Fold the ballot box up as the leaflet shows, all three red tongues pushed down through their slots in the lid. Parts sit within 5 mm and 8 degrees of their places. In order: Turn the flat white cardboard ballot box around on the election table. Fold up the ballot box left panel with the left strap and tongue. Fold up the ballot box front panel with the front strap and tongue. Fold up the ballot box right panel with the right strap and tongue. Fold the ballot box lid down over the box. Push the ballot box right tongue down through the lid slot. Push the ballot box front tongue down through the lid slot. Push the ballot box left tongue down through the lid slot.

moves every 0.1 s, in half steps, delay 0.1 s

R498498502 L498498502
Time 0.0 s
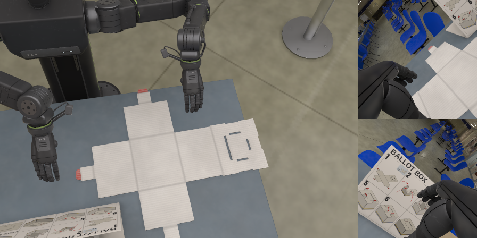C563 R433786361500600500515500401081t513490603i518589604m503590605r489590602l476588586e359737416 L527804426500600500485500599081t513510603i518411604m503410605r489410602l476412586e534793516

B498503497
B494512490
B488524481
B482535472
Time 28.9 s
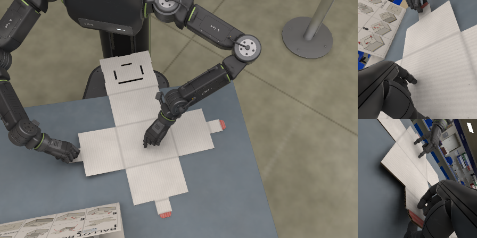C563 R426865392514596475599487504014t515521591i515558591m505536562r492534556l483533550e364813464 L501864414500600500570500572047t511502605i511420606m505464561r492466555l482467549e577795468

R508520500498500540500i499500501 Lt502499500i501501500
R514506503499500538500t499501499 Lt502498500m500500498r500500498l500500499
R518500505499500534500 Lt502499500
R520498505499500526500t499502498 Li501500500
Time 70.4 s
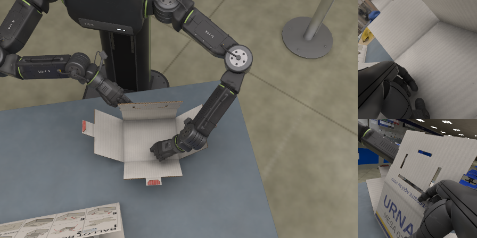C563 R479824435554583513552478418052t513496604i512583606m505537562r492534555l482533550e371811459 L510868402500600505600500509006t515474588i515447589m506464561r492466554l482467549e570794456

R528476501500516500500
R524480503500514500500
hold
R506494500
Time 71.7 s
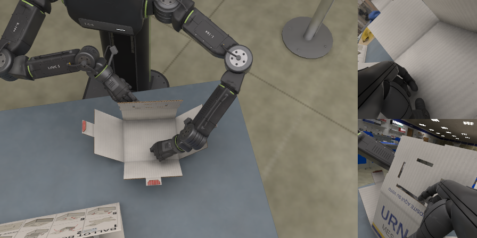C563 R484821435555583507544478413053t513496604i513585605m505537562r492534555l482533550e376811456 L510868402500600505600500509006t515474588i515447589m506464561r492466554l482467549e570794456

R501514474i499500500
R501512478
R501512482i499500500
R501512486
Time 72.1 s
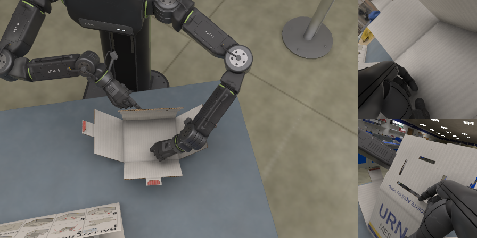C563 R484824431555583507544478413052t513496604i513584605m505537562r492534555l482533550e376812456 L510868402500600505600500509006t515474588i515447589m506464561r492466554l482467549e570794456

R500510490
Ri500498500
hold
hold
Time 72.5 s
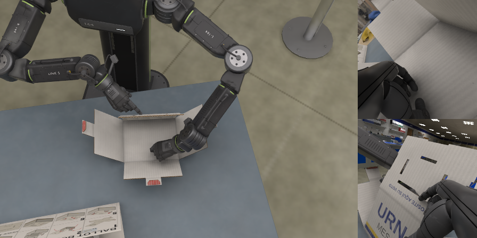C563 R484826430555583507544478413053t513496604i512585605m505537562r492534555l482533550e376812456 L510868402500600505600500509006t515474588i515447589m506464561r492466554l482467549e570794456

Ri500497501
hold
Ri500496501
R500502498502498500500 B499501498
R500502496 L500514500500498500500 B497503496
R498502494500496500500i499496501 B496504494
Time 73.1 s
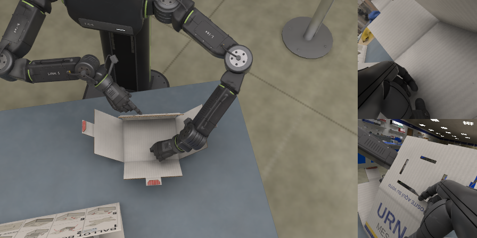C563 R484826430555583507544478413052t513496604i513585605m505537562r492534555l482533550e376812456 L510868402500600505600500509007t515475588i515447589m506464561r492466554l482467549e570794456

R498500494500496502500i499495501 L502514498502496500500 B495505493
R496502492 L500514498502496500500 B494507491
R496502490502494500500 L500514496502494500500 B492508490
R496502488502494500500i499495501 L502514496500494500500 B492509488
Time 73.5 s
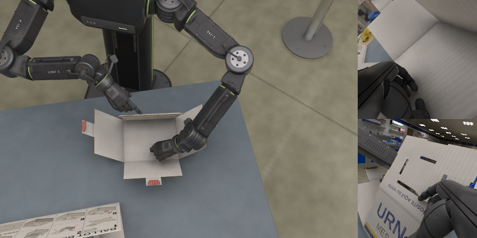C563 R484825430555583507544478413052t513496604i513584605m505537562r492534555l482533550e377811461 L510868402499600505600500508007t515475588i515447589m506464561r492466554l482467549e571794455

R496502488502494500500 L502514496500494500500 B491510487
R495502486502494500500 L500514496500494500500 B490511486
R495504484500492502500 L502514494500492500500 B489511485
R495504484500492500500 L502514494500492498500 B489512484
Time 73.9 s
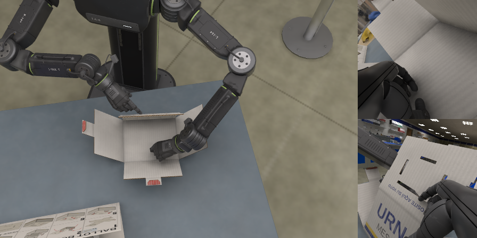C563 R484825430555583507544478413052t513496604i512584605m505537562r492534555l482533550e378810468 L510868402499600505600500508007t515475588i515447589m506464561r492466554l482467549e573794454

R495504484500492500500i500494502 L502514494500492498500 B489512484
R495504484502492500500 L500514494500492500500 B489512483
R495502484502492502500 L500514494500492500500 B489512483
R493502484502492502500 L500514494502492500500 B489512484
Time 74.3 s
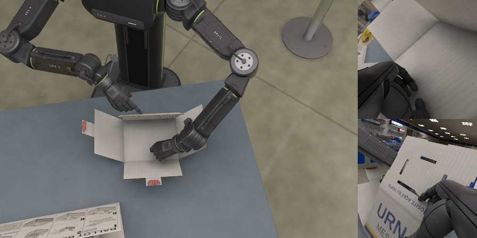C563 R484825430555583506543478413052t513496604i513583606m505537562r492534555l482533550e381808476 L510868402499600504600500508007t515475588i515447589m506464561r492466554l482467549e575794452

R493502484502492500500i499494501 L500514494502494500500 B489512485
R493504484502492500500 L500514494500494500500 B490511485
R495504486502492500500 L500514496500494500500e494496494 B490511486
R495504486502492500500 L500514496500494498500e494496494 B491510487
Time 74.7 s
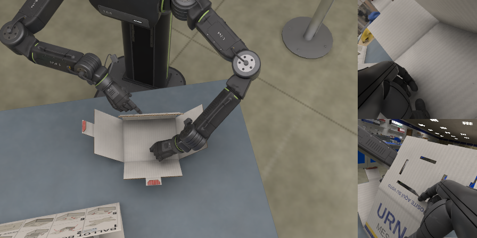C563 R484825430555583506544478413052t513496604i513584605m505537562r492534555l482533550e383807481 L510868402499600505600500508007t515475588i515447589m506464561r492466554l482467549e576794451

R494502488i499493500 L500514496500494498500 B492508488
R496502490502494500500 L502514498502494500500 B493507490
R494502492 L500514498 B494506492
R496504494i499493501 L500514500500496500500 B496505494
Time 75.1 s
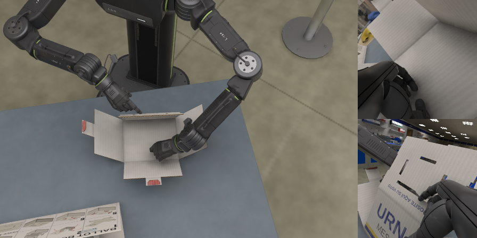C563 R484825430556583507544478413052t513496604i513584605m505537562r492534555l482533550e386806486 L510868402499600505600500508007t515475588i515447589m506464561r492466554l482467549e577793449

R496504496500498502500 B497504495
Ri499493502
L500514502
hold
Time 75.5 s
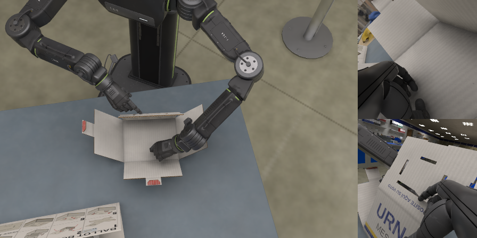C563 R484825430555583506544477413052t513496604i513583605m505537562r492534555l482533550e387806488 L510868402499600504600500508007t515475588i515447589m506464561r492466554l482467549e578793449

hold
Ri498493501
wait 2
R489498532512502490500 L500500500
R477494565523506483500
R467496589533508477500
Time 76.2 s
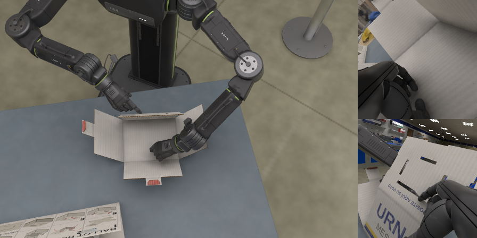C563 R483825432557582508543478412053t513496604i514585605m505537562r492534555l482533550e384807490 L510868402499600505600500508007t515475589i515446590m506464561r492466554l482467549e578793449

R462502597537510475500i497490502 L498502502
R460508595539510475500i496488502 Lt499503501
R460512591541510474500i495486502
R461516587541508474500i494487502
